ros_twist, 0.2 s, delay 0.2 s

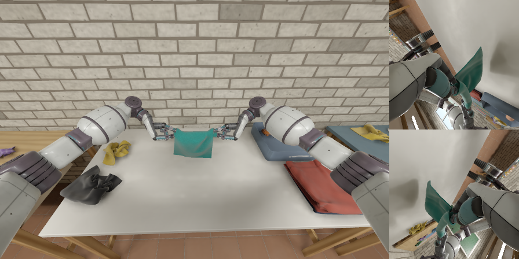R 752 -118 1030, 9 98 -17, -82 -2 -57, 0, tips 17 48 154, 25 67 156, 9 55 81. L 752 110 1030, 8 -98 -18, 82 -3 57, 0, tips 17 -47 153, 25 -67 154, 9 -56 81. Base. Head 0 38. Camera 176 0 1502, 79 0 -62, 0 -100 0

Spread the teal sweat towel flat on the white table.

right_twist: {linear: {x: -0.062, y: 0.001, z: -0.058}, angular: {x: -0.08, y: 0.08, z: -0.04}}
right_gripper: {position: 0.000}
right_thumb: {thumb_x: 0.000, thumb_y: 0.000, thumb_z: 0.000}
right_index: {index_x: 0.000, index_y: 0.000, index_z: 0.000}
right_middle: {middle_x: 0.000, middle_y: 0.000, middle_z: 0.000}
left_twist: {linear: {x: -0.063, y: 0.003, z: -0.059}, angular: {x: 0.08, y: 0.08, z: 0.03}}
left_gripper: {position: 0.000}
left_thumb: {thumb_x: 0.000, thumb_y: 0.000, thumb_z: 0.000}
left_index: {index_x: 0.000, index_y: 0.000, index_z: 0.000}
left_middle: {middle_x: 0.000, middle_y: 0.000, middle_z: 0.000}
cmd_vel: {linear: {x: 0.000, y: 0.000}, angular: {z: 0.00}}
head: {pan: 0.00, tilt: 0.00}
